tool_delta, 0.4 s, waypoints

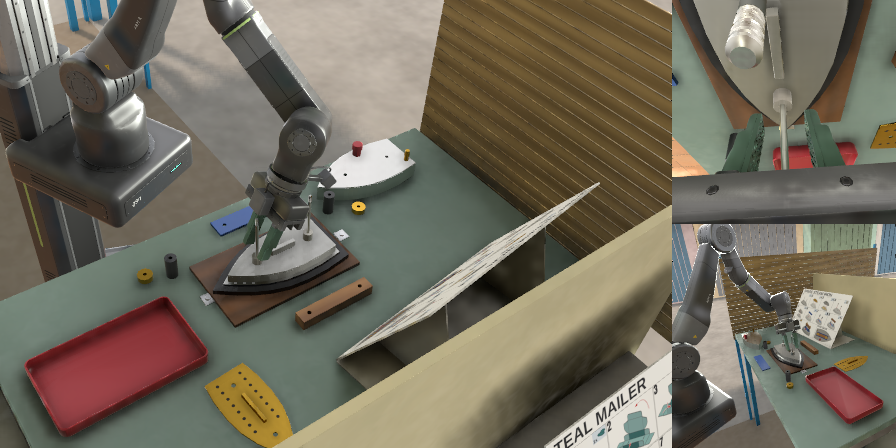R -68 955 915, -33 91 -24, 60 0 -80, 36. Base. Camera 1036, 5 70 71, 100 -7 0

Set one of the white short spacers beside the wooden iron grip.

R510500522500500500500 B500500500
